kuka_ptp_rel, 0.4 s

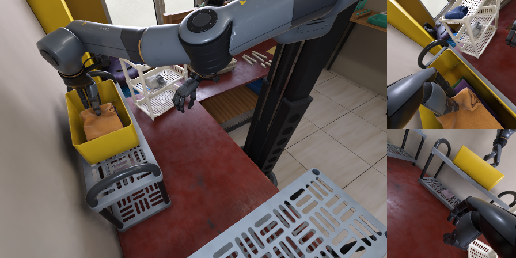R joints -4 55 -69 108 -50 -35 98, 334 -113 137, 18 12 -98, 92 34 21, 28, tips 17 24 123, 26 69 125, 6 69 124, -15 69 121. L joints 70 15 -62 52 76 -70 -38, 660 -16 322, 1 34 -94, -14 93 33, 5, tips 15 -29 125, 24 -50 125, 6 -51 125, -13 -48 121. Torso joints 871. Base. Camera 500 534 743, -19 -63 -75, -94 33 -3

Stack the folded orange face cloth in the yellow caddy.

R: PTP_REL {A1 -0.02, A2 0.04, A3 0.04, A4 -0.02, A5 -0.06, A6 0.08, A7 0.09}
R: GRIP(28.7)
L: PTP_REL {A1 -0.25, A2 -0.28, A3 1.82, A4 -0.76, A5 1.52, A6 0.96, A7 -1.15}
L: GRIP(35.8)
L: SET_thumb({thumb_x -1.3, thumb_y 36.4, thumb_z 7.0})
L: SET_index({index_x 3.3, index_y -38.0, index_z 5.7})
L: SET_middle({middle_x 0.0, middle_y -31.2, middle_z 3.3})
L: SET_ring({ring_x -2.0, ring_y -25.4, ring_z 0.8})
